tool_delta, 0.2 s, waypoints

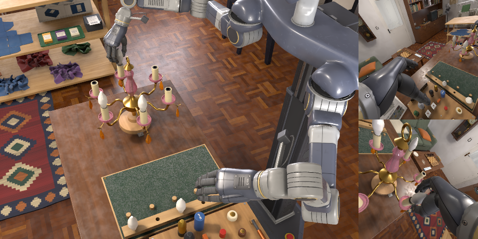R -251 972 1314, 1 100 2, -57 3 -82, 33, tips 15 23 124, 23 72 125, 6 71 126, -10 40 66, -22 39 60. L 112 785 539, -13 91 40, 98 16 -6, 96, tips 15 12 123, 21 -106 124, 4 -106 125, -13 -107 122, -28 -104 102. Base. Camera 1217, 0 72 70, 100 0 0

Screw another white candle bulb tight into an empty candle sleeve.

R500501500500499455493t500503500i500496500m500495499r500500500l500500500 L500500500500500500500 B500500500
